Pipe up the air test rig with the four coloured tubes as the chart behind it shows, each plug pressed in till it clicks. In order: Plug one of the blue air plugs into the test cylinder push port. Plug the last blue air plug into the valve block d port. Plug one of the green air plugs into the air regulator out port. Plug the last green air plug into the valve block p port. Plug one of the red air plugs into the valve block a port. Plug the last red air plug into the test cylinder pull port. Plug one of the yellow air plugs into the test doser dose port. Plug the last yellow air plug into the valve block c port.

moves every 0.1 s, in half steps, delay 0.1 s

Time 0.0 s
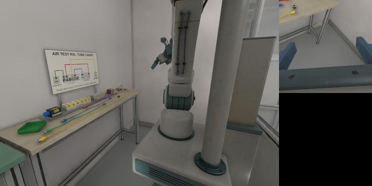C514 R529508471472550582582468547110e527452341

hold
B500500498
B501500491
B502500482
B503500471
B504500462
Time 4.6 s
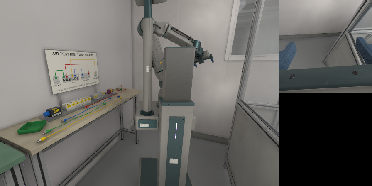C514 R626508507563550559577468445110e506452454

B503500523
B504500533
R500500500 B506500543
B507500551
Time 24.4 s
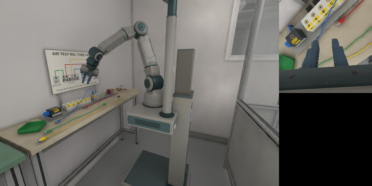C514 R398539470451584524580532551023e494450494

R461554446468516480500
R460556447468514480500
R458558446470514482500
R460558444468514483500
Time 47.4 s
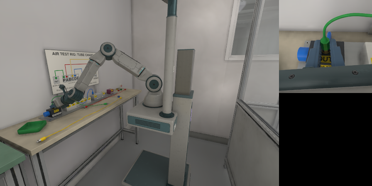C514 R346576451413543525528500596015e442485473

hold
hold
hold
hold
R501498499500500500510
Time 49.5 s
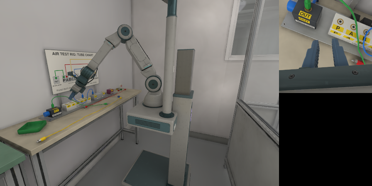C514 R376563460438577513497481598023e471458476

R549490547509480465500
R549496547509480465500
R549500547509482465500
R549504547509482465500
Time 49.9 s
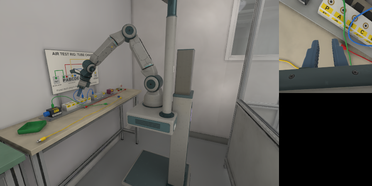C514 R386560469456589511479478595023e478455485

R549508547509480465500
R547510549509480465500
R546510550509480465500
R546514550509482465500
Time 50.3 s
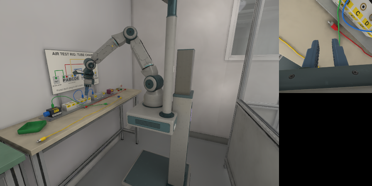C514 R395562479476596512461479590023e479456494

R546516550509482465500
R545518549510482464500
R543520550510482466500
R540522550510482466500
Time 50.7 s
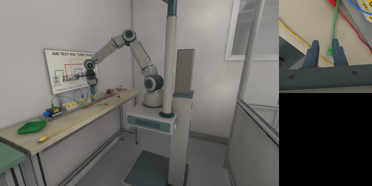C514 R404565489498599517446485583023e477459500

R540524550510480466500
R538524547509482465500e473528527
R538522544508484468500e475528526
R534520540508486473500
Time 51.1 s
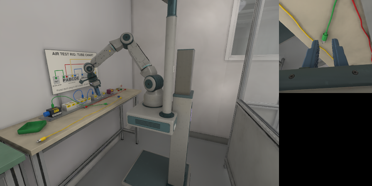C514 R412570499518595524433495574023e473464505

R528518534507488480500
R519512523503492489500
R509506510500498494500
hold
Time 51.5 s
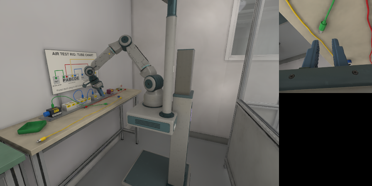C514 R417573505527592529427500569023e470468508

hold
hold
R503506503500506500500
R506516503501514501500
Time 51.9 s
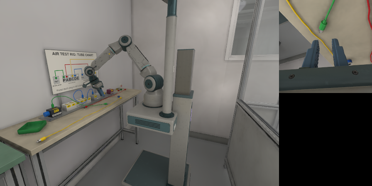C514 R417573505528592528428501569023e470468509

R510526505501524501500
R511530506500530500500
R512534508500534500500
R514536509500534500500
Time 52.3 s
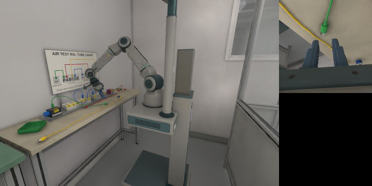C514 R419578506533592524441500581023e468470510

R514538506501532501500
R514540506501530501500
R510540505500520500500
R508538503500510500500
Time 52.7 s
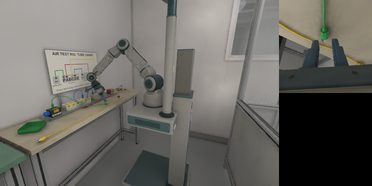C514 R421586507536592517460499592023e465474513

R503532503
R501526499
R500514500
hold
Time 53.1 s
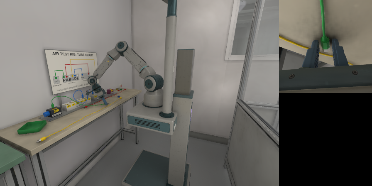C514 R422592508537592516462499593023e463477514

hold
R500500500499500501477
hold
hold
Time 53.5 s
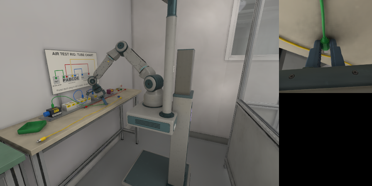C514 R422592508537592516462499592015e463477515

hold
R497490500
R493470498
R487448495500504508500
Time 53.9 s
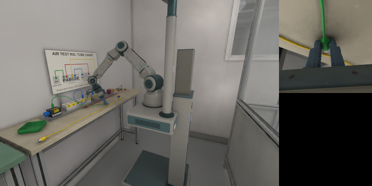C514 R422591508536592515462500592015e463477515

R485434492501508521500
R484430488500512533500
R479428486498512537500
R474432483497514538500
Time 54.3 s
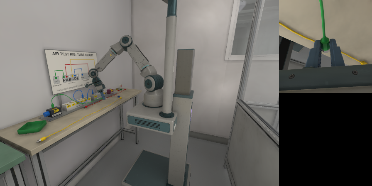C514 R419578506522597514468494595015e472468511

R468438477498514540500
R462446470498512540500
R455454463498512540500
R449464460498512540500
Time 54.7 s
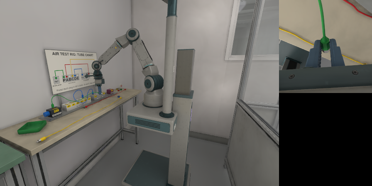C514 R412566501496599511479488597015e484457504

R447474454498514540500
R444482451498514540500
R444488451500512538500
R443490452500512538500
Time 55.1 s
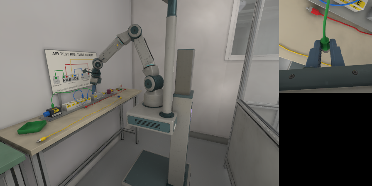C514 R402561493474596511491486599015e488453496

R443490452498512540500
R445490455498512540500
R452492463499512534500
R456492467500510530500
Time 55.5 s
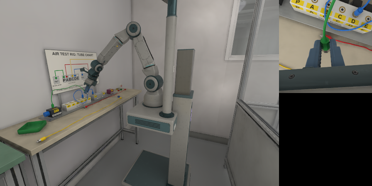C514 R391560483451586514503486599015e486451485

R457494471500510527500
R456496473499510528500
R452496474499510528500
R442496475499510534500
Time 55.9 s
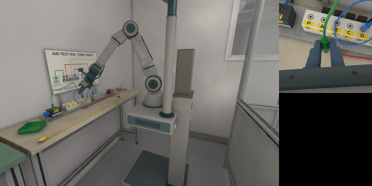C514 R381559476434573518514488598015e481452476

R433496474500512538500
R427502483500512541500e429544532
R425506493497512541500
R425518501497512538500
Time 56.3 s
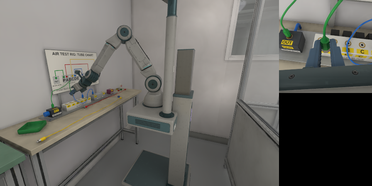C514 R368559472420555524524494597015e470458479

R429530503499510531500
R449540503501506518500
R471540507
R491526505
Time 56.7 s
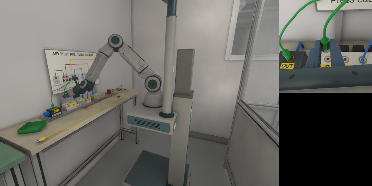C514 R356565472413540528531500595015e455471483

R497512500
R500502500
hold
hold
hold
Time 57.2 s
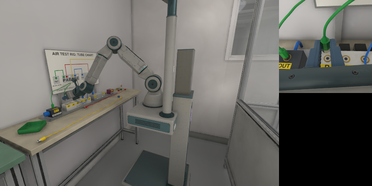C514 R355568473413540528531500595015e452474483

hold
R503504500
R503508500
R503512500
R503512500
R504512499
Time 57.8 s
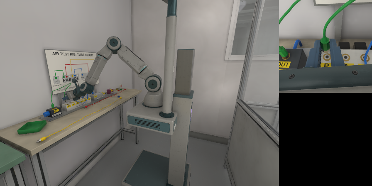C514 R355569473413540528531500595015e451474483

R504512499
R503512500
R499510501
R497510503
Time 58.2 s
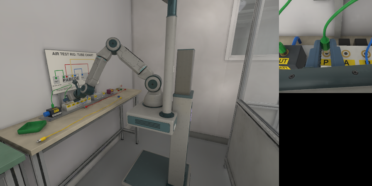C514 R356572472413540528531500595015e450476484

R494510503
R494510503
R497510500
R500512500
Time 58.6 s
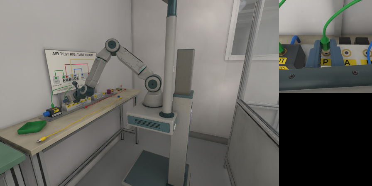C514 R355573473413540528531500595015e449478484

R500516500
R500518500
R500522500499500499500
R500524500
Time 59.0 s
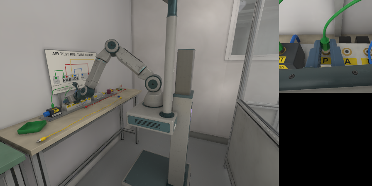C514 R355574473412539528531500595015e448479484

R499528501
R499526501
R499530501
R497504500499500499500
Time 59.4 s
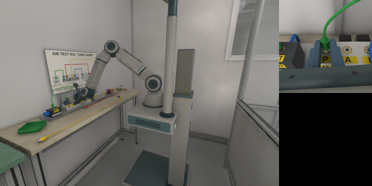C514 R355576473412538528531500595015e447480484

R499504501499500496500
hold
hold
hold
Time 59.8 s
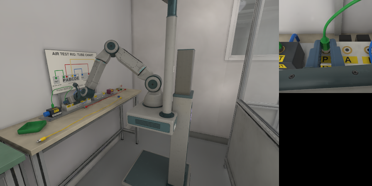C514 R355576473412539528531500595015e447480485

hold
R499500501500500497500
R499498501
hold
hold
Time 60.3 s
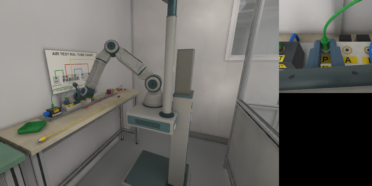C514 R355576473413540528531500595015e447479484

R500498500500500500510
R500498500500500500508
hold
R500500500
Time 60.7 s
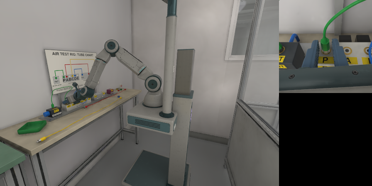C514 R355575473413540528531500595023e448479484

R513496496
R533486489
R549480485493504498500
R553476487483512494500
